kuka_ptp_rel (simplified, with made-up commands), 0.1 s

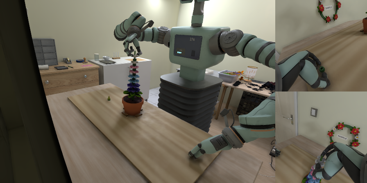R joints 86 44 -58 107 -140 78 -116, 507 36 1104, -7 50 -87, 99 14 0, 15, tips 14 20 91, 15 57 92, 5 38 53. L joints 36 79 -59 85 142 -29 -15, 487 377 830, -7 -49 -87, -99 13 0, 17, tips 14 -19 90, 14 -60 91, 5 -37 62. Torso joints 261. Camera 901 557 1207, -58 -72 -37, -79 61 5

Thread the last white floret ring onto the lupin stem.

R: GRIP(0.0)
L: GRIP(16.6)
